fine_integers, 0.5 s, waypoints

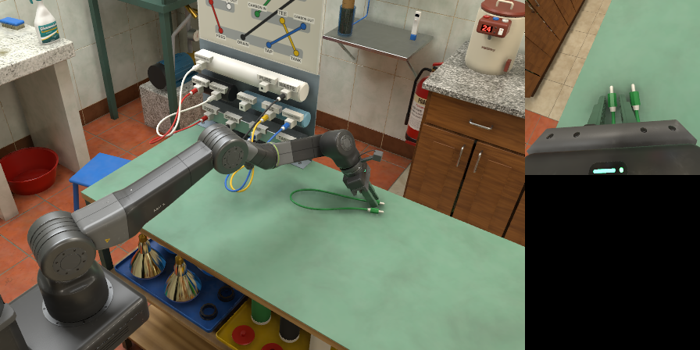R 830 -408 16, 22 -53 -82, -92 -38 0, 24. Base. Camera -306 -812 979, 65 47 -60, 60 -80 2
83048,-40765,1561,22541,-15018,7180,2374,0,0,0

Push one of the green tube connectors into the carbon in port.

82682,-39967,3755,22539,-15017,7183,0,-8,0,-1
